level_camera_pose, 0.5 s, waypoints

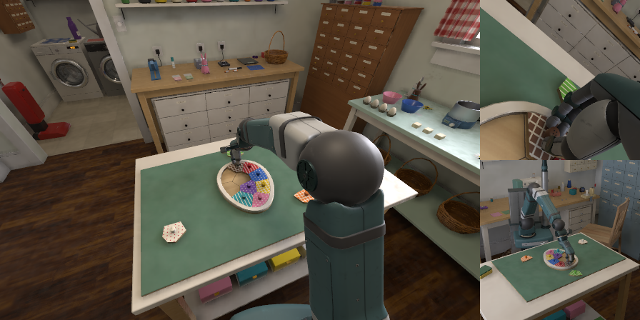R -14 529 589, -1 100 -7, -26 7 96, 10, tips 15 33 124, 24 58 125, 6 57 125. Base. Camera 574, 0 66 75, 100 0 0
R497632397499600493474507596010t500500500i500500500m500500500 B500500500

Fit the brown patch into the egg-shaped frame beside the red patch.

R497632397499600493474507596020t500494500i500505501m500506500
